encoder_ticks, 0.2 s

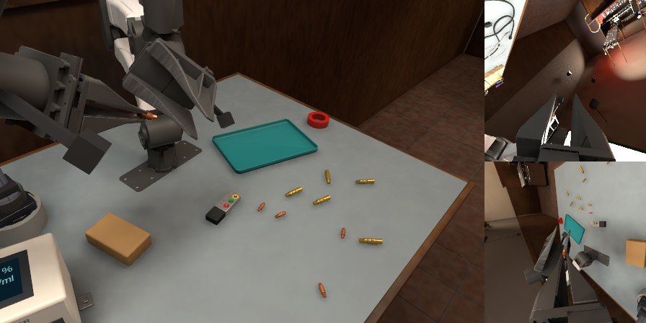R joints 53 -3 89 40 59 -116, 287 92 317, 0 86 -51, 9 -51 -86, 6. L joints 24 -62 149 3 73 -50, 306 174 274, 76 -65 0, 41 49 76, 30. Camera 584 -111 527, -46 64 -62, 79 62 5
2652,2010,3066,2508,2721,727,6,2317,1345,3743,2078,2884,1481,30

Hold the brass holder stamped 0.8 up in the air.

2641,1993,3066,2530,2711,721,2,2281,1406,3717,2111,2926,1580,30
